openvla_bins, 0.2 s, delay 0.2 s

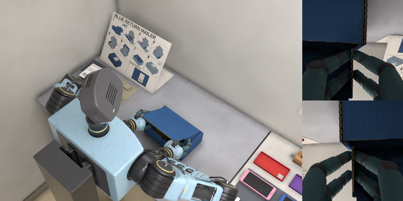R 156 190 1531, 62 -24 74, -72 -55 42, 0, tips 18 -6 131, 19 7 130, -19 7 131, -19 -6 131. L -4 78 1628, 62 -24 75, -74 -49 46, 0, tips 19 6 131, 19 -7 131, -19 -7 131, -19 6 130. Base. Camera 1410, 0 -64 -77

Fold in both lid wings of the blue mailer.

127 128 127 128 128 128 0 128 125 130 128 132 131 128 132 130 128 123 131 128 128 128 128 128 128 0 128 131 130 128 125 130 128 124 132 128 131 130 128 128 128
